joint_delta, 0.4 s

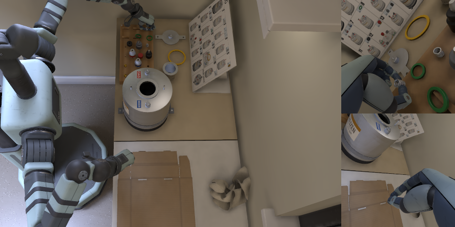R joints 159 79 67 133 78 -25 -60, 360 -263 1048, 0 0 -100, 83 56 0, 0, tips 13 37 104, 14 46 105, 5 37 57, -8 35 50. L joints 121 68 34 80 27 -12 -81, 540 478 822, 0 0 -100, -99 17 0, 4, tips 15 -27 90, 15 -49 92, 5 -37 56, -8 -35 50. Torso joints 657. Base. Camera 372 -599 2264, 14 38 -91, 99 -14 9

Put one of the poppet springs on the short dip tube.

R500500500500500500500501t500502499i500497499m500500500r500500500 L604504510647599588572496t501497499i501503499m500500500r500500500 B500500500
